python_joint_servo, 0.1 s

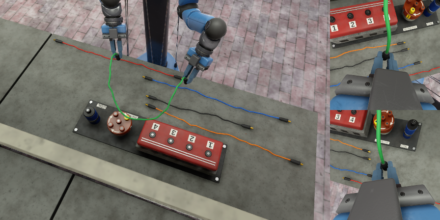R joints -36 -2 129 -9 -94 11, 440 7 263, 52 20 -83, 37 -93 1, 16. L joints 32 -1 126 29 -102 -45, 460 328 257, 52 -23 -82, -43 -90 -2, 16. Torso joints 787. Base. Camera 956 360 1007, -40 -10 -91, -30 95 3
right.servo_j([-0.633, -0.032, 2.244, -0.152, -1.636, 0.197])
right.gripper.move(0.016)
left.servo_j([0.552, -0.016, 2.201, 0.499, -1.788, -0.792])
left.gripper.move(0.016)
torso.move(0.787)
base.move(0.000, 0.000, 0.000)

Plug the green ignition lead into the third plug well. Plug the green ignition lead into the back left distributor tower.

right.servo_j([-0.659, 0.046, 2.097, -0.186, -1.493, 0.262])
right.gripper.move(0.000)
left.servo_j([0.539, 0.031, 2.084, 0.540, -1.650, -0.764])
left.gripper.move(0.000)
